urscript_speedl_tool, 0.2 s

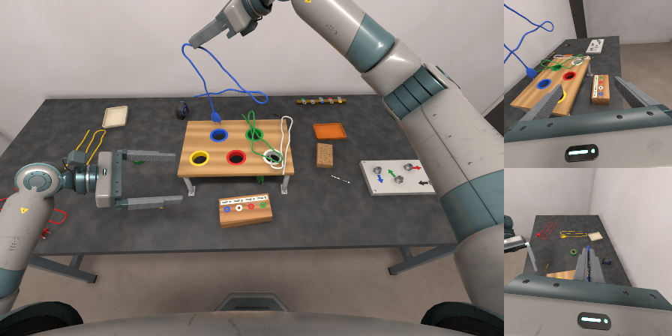R -139 277 587, -80 55 22, 26 0 96, 4. L -205 498 323, 87 41 28, 31 0 -95, 128. Base. Head 0 54. Camera 743, 0 82 58, 100 0 0

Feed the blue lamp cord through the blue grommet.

speedl(in_tool([0.001, 0.000, 0.002, 0.00, 0.00, 0.00]), a=5) # right
rq_move(255) # right
speedl(in_tool([0.000, 0.000, 0.000, 0.00, 0.00, 0.00]), a=5) # left
rq_move(0) # left
set_base([0.000, 0.000, 0.00])
set_head([0.00, 0.00])
